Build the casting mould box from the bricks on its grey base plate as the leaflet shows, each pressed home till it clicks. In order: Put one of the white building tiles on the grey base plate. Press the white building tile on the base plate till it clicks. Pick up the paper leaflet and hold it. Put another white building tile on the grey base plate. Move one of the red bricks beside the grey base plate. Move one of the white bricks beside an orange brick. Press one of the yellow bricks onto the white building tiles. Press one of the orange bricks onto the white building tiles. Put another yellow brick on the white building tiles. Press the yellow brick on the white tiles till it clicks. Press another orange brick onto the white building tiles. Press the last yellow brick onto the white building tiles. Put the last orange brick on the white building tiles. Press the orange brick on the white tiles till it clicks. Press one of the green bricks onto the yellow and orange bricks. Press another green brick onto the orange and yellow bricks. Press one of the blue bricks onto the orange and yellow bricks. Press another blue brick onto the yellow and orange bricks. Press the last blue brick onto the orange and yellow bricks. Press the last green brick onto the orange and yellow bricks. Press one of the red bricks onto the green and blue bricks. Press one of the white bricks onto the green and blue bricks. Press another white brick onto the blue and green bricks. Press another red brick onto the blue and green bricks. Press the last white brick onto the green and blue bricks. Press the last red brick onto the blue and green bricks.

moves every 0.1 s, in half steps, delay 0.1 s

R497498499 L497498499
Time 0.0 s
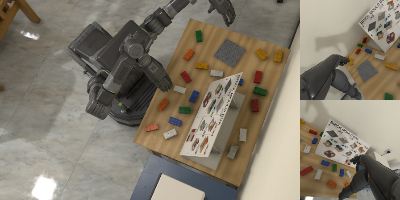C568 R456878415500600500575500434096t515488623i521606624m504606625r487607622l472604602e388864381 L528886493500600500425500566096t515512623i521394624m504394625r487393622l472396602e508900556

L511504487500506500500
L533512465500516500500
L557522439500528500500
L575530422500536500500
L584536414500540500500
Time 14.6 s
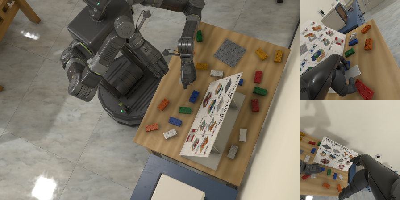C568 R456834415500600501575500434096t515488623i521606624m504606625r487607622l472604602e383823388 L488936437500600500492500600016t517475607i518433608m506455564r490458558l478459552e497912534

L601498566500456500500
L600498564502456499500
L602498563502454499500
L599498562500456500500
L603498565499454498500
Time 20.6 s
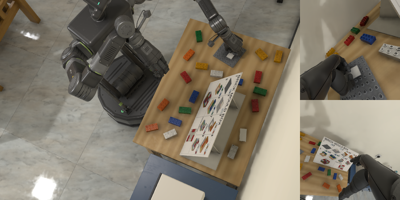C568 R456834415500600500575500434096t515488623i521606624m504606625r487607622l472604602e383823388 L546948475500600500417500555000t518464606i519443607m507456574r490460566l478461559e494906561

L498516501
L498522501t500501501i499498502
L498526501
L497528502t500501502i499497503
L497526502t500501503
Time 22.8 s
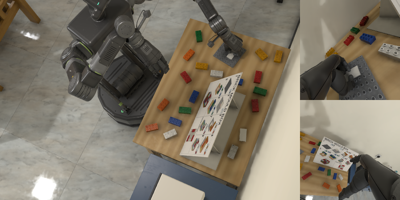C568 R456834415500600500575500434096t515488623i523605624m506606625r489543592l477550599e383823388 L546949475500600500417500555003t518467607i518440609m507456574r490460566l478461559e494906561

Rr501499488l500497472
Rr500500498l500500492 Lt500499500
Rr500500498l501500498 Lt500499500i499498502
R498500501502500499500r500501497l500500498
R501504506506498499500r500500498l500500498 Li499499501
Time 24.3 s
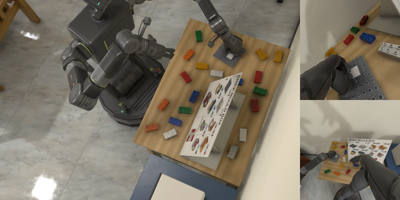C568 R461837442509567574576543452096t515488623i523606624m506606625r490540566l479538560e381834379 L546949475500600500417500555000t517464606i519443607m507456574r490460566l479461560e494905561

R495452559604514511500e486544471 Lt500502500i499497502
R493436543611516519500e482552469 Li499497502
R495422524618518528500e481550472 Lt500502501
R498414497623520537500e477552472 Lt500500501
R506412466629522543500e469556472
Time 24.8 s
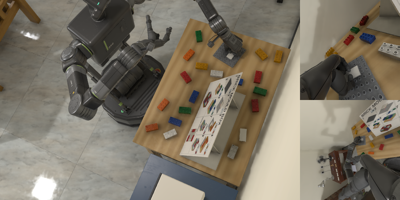C568 R462818452519480596558581505096t515488623i523606624m506606625r490540566l479538560e376846372 L546949475500600500417500555001t517465606i518442607m507456575r490460566l479461560e494905561

R514420436632520550500e473560474 Li499497502
R523436408633518557500e472560477 Li499497502
R529456383636516562500e467554480
R536486363637516564500
R539520352636514566500 Lt500500499
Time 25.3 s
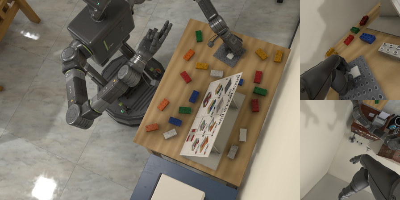C568 R470802425562425523527548584096t515488623i523606624m506606625r490540566l479538560e369859366 L546949475500600500417500555001t517465607i518441608m507456575r490460566l479461560e494905561

R537556349636512566500
R531590355634514567500 L498502501
R522620367631514565500
R509640388625516563500
R496658405621520561500e466544497 Lt500500501
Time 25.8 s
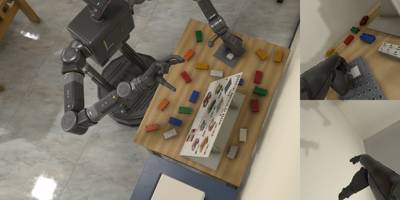C568 R479829387590492456537457583096t515488623i523606624m506606625r490540566l479538560e359870364 L546949475500600500417500555001t517465606i518441608m507456575r490460566l479461560e494905561

R480666430614522561500
R469668451603524558500 Li499498502
R457670467594528558500
R450674478581530559500
R443670482565530559500
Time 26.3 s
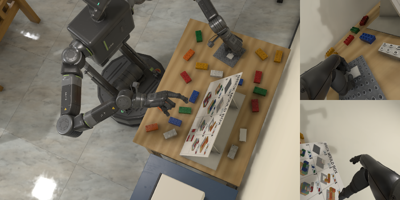C568 R471876375561573469579441517096t515488623i523606624m506606625r490540566l479538560e350879364 L546949475500600500417500555001t517465607i518441608m507456575r490460566l479461560e494906561

R437662488552530558500e479512503
R433648493543530554500e480508502
R433624500534526547500e485508502
R435604503527522542500e489510502
R443580506521518536500e492506502
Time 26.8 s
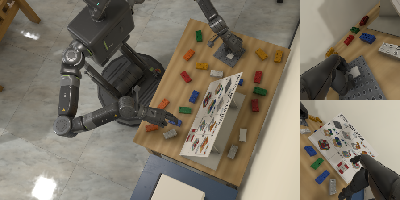C568 R453913374516598492597482481096t515488623i523606624m506606625r490540566l479538560e345882364 L546949475500600500417500555001t517465607i518441608m507456575r490460566l479461560e494906561

R455560506516516528500
R466540506512512521500
R480522505507506512500
R489508502
Li500499502
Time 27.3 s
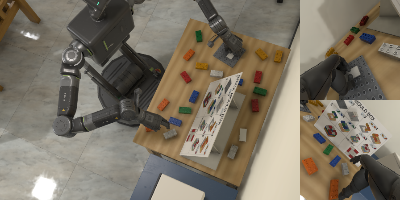C568 R444923375500600500596500472096t515488623i523606624m506606625r490540566l479538560e344883365 L546949475500600500417500555001t517465607i518441608m507456575r490460566l479461560e494905561

hold
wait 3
R500496500 Li499498501
R499494503
hold
R498498501
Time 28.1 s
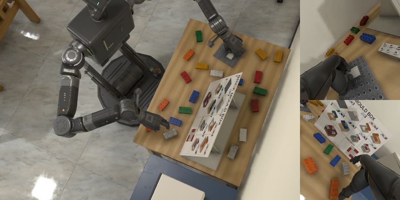C568 R444923375500600500596500472096t515488623i523606624m506606625r490540566l479538560e344883365 L546949475500600500417500555001t517465607i518441608m507456575r490460566l479461560e494905561

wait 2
R512482509t500505501i500492501m500495500 L497482499500502500500
R527464519t500510501i500486501m500489500 L497460495500506500500
R543444530t500511501i500486500m500488500 L496436489500516500500i500500499
R552436537t500513500i501489500m500488500 L493428483500528500500i500501499
R559424542t500512500i501488500m500488500 L488420479499538498500
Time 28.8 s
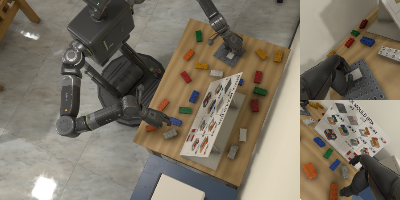C568 R451915380500600500596500472079t515499624i523590625m506595625r490540566l479538560e355881364 L545941473500600500421500561002t517465607i518440608m507456575r490460566l479461560e496902560

R565420543t500512500i500488500m500488500e588460504 L486422476500544500500i500501500
R566418545t500512500i500495500m500488500e592454511 L488434479500538500500
R568418546t500504500i500496500m500495500e591452516 L490448483500530500500
R567418544t500503500m501495500 L494470490500516500500
R567416544t500499500i500499500m501499500 L495486496
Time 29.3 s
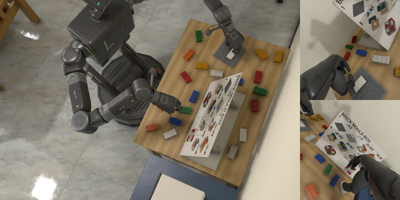C568 R468896391500600500596500472049t515514624i524578625m506579625r490540566l479538560e378869368 L543925468500600500444500583001t517465607i518441608m507456575r490460566l479461560e499898556

R566418545t500509499i499496499m500495499r500500499l500501499
R563420544t500502500i500499500m500499500r499500500
R552432537t500505500i500497500m500497500r499500500
R537450527t500498500i500501500m500501500r500500501
R517474513t500499500i500501500m500501500
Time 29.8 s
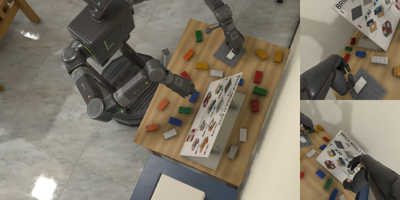C568 R484877402499600500596500472041t515519624i524575625m506575625r489540566l478539559e395858377 L543924468500600500444500583001t517465607i518441608m507456575r490460566l479461560e499898556

hold
R496498498
hold
hold
hold
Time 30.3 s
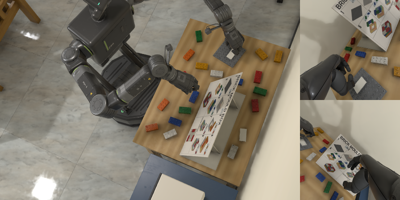C568 R485875403500600500596500472043t515518624i524576625m506576625r490540566l478539559e396858378 L543924468500600500444500583001t517465607i518441608m507456575r490460566l479461560e499898556

hold
hold
R495498499
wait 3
B503499501
B511496502
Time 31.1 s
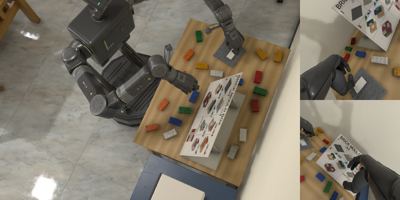C568 R485875403500600500596500472043t515518624i524576625m506576625r490540566l478539559e396858377 L543924468500600500444500583001t517465607i518441608m507456575r490460566l479461560e499898556

B522493505
B534489507
B544485509
B550483510
B554483511
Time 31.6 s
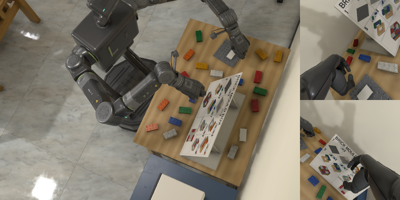C568 R496875390500600500597500474043t515518624i524576625m506576625r490540566l478539559e410858360 L552924457500600500442500582001t517465607i518441608m507456575r490460566l479461560e508898542

B555483512
B554483512
B548484510
B541486508
B532489507
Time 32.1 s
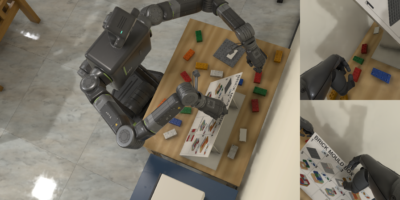C568 R516875369500600500598500478043t515518624i524576625m506576625r490540566l478539559e430858337 L570925438500600500439500579001t517465607i518441608m507456575r490460566l479461560e520898523

B521493505
B510497502
hold
hold
hold
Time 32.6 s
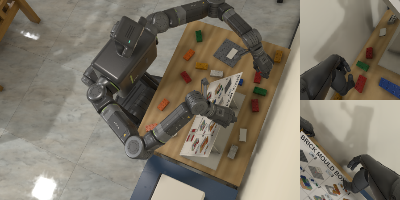C568 R521874365500600500598500479043t515518624i524576625m506576625r490540566l478539559e434857332 L574924434500600500438500579001t517465607i518441608m507456575r490460566l479461560e523898519

hold
hold
hold
hold
hold
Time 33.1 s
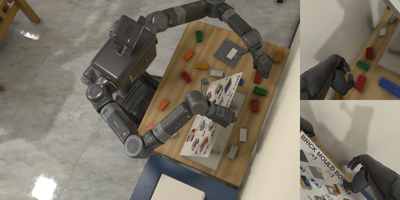C568 R522875364500600500598500479043t515518624i524576625m506576625r490540566l478539559e434858332 L574924433500600500438500579001t517465607i518441608m507456575r490460566l479461560e523898519

hold
hold
E501501
E516512
E545534
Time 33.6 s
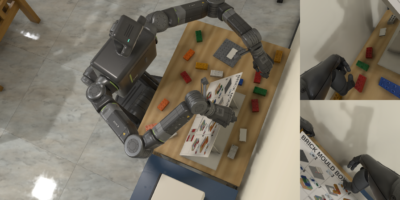C568 R521875364500600500598500479043t515518624i524576625m506576625r490540566l478539559e434858332 L574924434500600500438500579001t517465607i518441608m507456575r490460566l479461560e523898519

E578559
E602577
E609582
E597573
E567550
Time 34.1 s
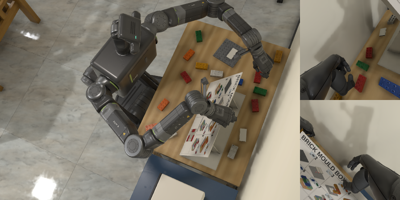C568 R521875364500600500598500479043t515518624i524576625m506576625r490540566l478539559e434858332 L574924434500600500438500579001t517465607i518441608m507456575r490460566l479461560e523898519

hold
hold
hold
hold
hold
hold
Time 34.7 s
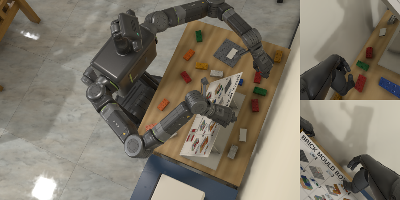C568 R521875364500600500598500479043t515518624i524576625m506576625r490540566l478539559e434858332 L574924434500600500438500579001t517465607i518441608m507456575r490460566l479461560e523898519

R507500505506508511500
R521504510512516524500
R533508518518524536500
R537510519522528538500
R532508516520526534500
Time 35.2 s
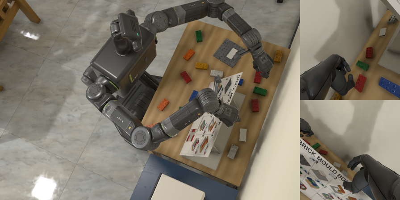C568 R527876368479597513591524466043t515518624i524576625m506576625r490540566l478539559e446854345 L574924434500600500438500579001t517465607i518441608m507456575r490460566l479461560e523898519

R521506510516520525500
R508502503508510514500
R500498500
hold
hold
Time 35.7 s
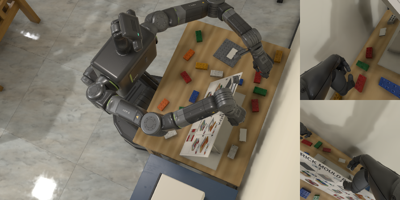C568 R530877369469592522584538461043t515518624i524576625m506576625r490540566l478539559e452852353 L574924434500600500438500579001t517465607i518441608m507456575r490460566l479461560e523898519

hold
R493520507t500505500i500495500m500495500
R488540512
R479550513m500495500
R476542510t500504500i500496500m500495500
R478532508i500496500m500495500
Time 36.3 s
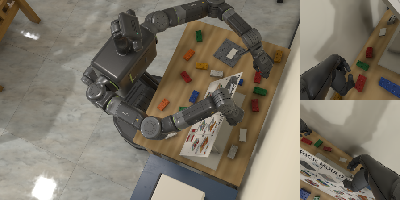C568 R527885372469593522584537461034t515522624i524571625m506571625r490540566l478539559e450859348 L574924434500600500438500579001t517465607i518441608m507456575r490460566l479461560e523898519

R485522505t500504500i500496500m500495500
R491510503t500504500i500496500m500495500
Rt500504500i500496500m500495500
Rt500504500i500496500m500495500
Rt500504500i500496500m500495500
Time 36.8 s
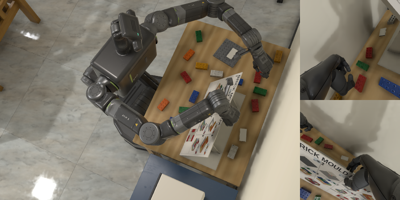C568 R525890373469593522584538461020t515528624i524564625m506562625r490540566l478539559e449861346 L574924434500600500438500579001t517465607i518441608m507456575r490460566l479461560e523898519

Rt500504500i500496500m500495500
Rt499504500i500495500m500495500
Rt499504500i500495500m500495500
Rt500504500i500495500m500495500
Rt500499500i500495500m500495500
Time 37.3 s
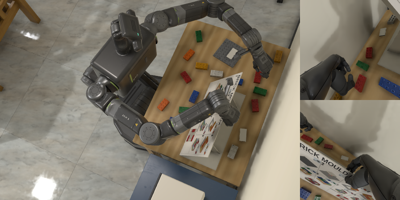C568 R525889373469592522584538461008t515533625i524557625m506554625r490540566l478539559e449861346 L574924434500600500438500579001t517465607i518441608m507456575r490460566l479461560e523898519

Rt500499500i500495500
Rt500503500i500499500m500499500
Rt501513496i499496498m499496497r500500498
Rt502525491i498491496m499490494r500500497l501500498
Rt504534484i497486493m498485491r500500497
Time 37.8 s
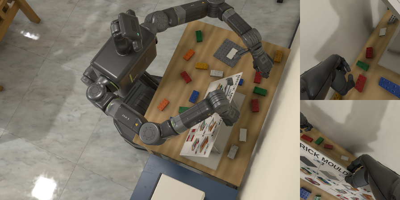C568 R525889373469592522584538461000t515536624i523551624m506550625r490540565l478539559e449861346 L574924434500600500438500579001t517465607i518441608m507456575r490460566l479461560e523898519

Rt504534483i496486493m498483490r500500497l501500497
R494496501500500498500i495486493r500500497
R489492504499500494500t504533483r500500497l500500498e488494488
R478484508497500491500i498485493m498482489r500500497l500500498
R467476512494502487500l500501498
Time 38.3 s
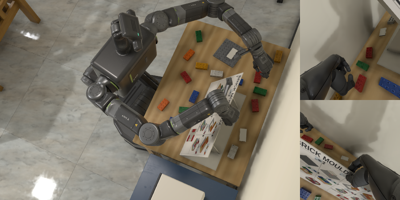C568 R524889373471593521585535461000t514539624i521551624m506550625r490540561l479540555e447860343 L574924434500600500438500579001t517465607i518441608m507456575r490460566l479461560e523898519

R460470517493502484500r500501497l500501498
R458466519493500484500
R458466519493500484500i493487493r500501498l500501498
R460470517493500484500
R469476515496500489500
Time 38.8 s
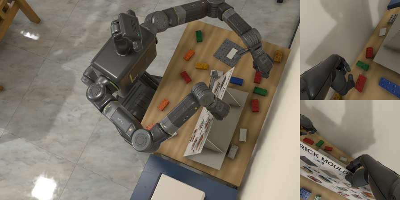C568 R515882377484598515588521458000t516538624i527549624m506550625r490541557l478541552e440858337 L574924434500600500438500579001t517465607i518441608m507456575r490460566l479461560e523898519

R478482508497500493500r499501499
R487488504499500496500
hold
Rt505534483i493487493r500501499
hold
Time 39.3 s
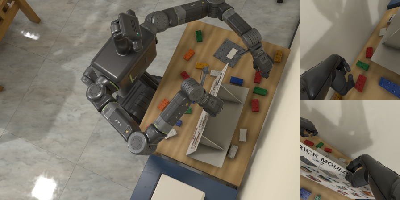C568 R512880379489599513589515458000t515538624i526549624m506550625r490542556l478541551e438858335 L574924434500600500438500579001t517465607i518441608m507456575r490460566l479461560e523898519

hold
R496496501e496482501
Re486462500
Rt504532483i499483492m498485490r500501500e478442500
R496496499500498500500e477440504 Le500502500
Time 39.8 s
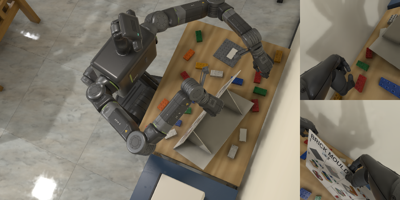C568 R512880379489599513589516458000t516539624i520552625m506548624r490543556l478541551e435851335 L574924434500600500438500579001t517465607i518441608m507456575r490460566l479461560e523898519

Re477442506
Re476440510
Re479442515
hold
hold
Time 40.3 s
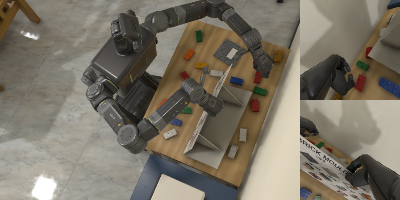C568 R512880379489599513590516459000t516538624i524550624m507549625r490543556l478541551e430838337 L574924434500600500438500579001t517465607i518441608m507456575r490460566l479461560e523898519

hold
R496490499
R494480499
R490470500t502533483i495485492
R486464501
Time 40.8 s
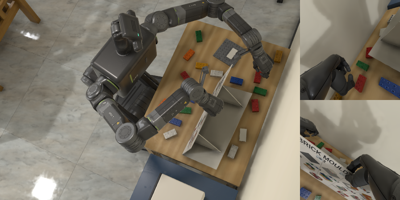C568 R511878379489599513590516459000t516538624i524550624m507549625r490543556l478541551e429837337 L574924434500600500438500579001t517465607i518441608m507456575r490460566l479461560e523898519

R475458504
R464454506
R449458511e470474497
R436466515e463474493
R425478519500502500500
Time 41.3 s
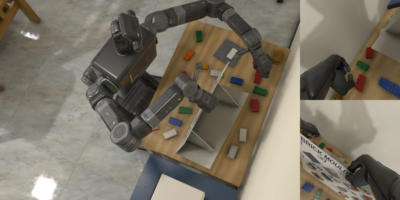C568 R503868381489599513590515459000t516538624i522551624m507549625r490543556l478541551e422831336 L574924434500600500438500579001t517465607i518441608m507456575r490460566l479461560e523898519

R424488519
R424492515500504502500
R423492513500504502500
R421492512500506500500
R421494512500510500500e453486492
